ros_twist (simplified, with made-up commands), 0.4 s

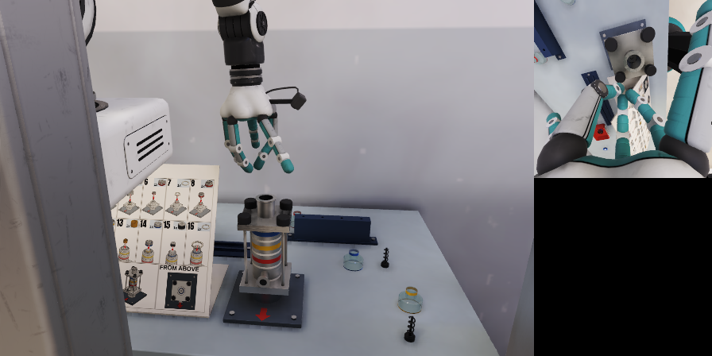R 409 -174 285, -5 -5 -100, -38 92 -3, 6, tips 0 -10 146, 113 -36 129, 7 8 147, -7 9 147, -113 -37 129. Base. Camera -326 -287 520, 94 11 -34, 11 -99 -1

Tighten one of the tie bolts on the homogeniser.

twist: {linear: {x: 0.014, y: 0.014, z: -0.090}, angular: {x: 0.06, y: 0.07, z: 1.27}}
gripper: {position: 0.005}
thumb: {thumb_x: 0.000, thumb_y: 0.000, thumb_z: 0.000}
index: {index_x: 0.000, index_y: 0.000, index_z: 0.000}
middle: {middle_x: 0.000, middle_y: 0.000, middle_z: 0.000}
ring: {ring_x: 0.000, ring_y: 0.000, ring_z: 0.000}
little: {little_x: 0.000, little_y: 0.000, little_z: 0.000}
cmd_vel: {linear: {x: 0.000, y: 0.000}, angular: {z: 0.000}}
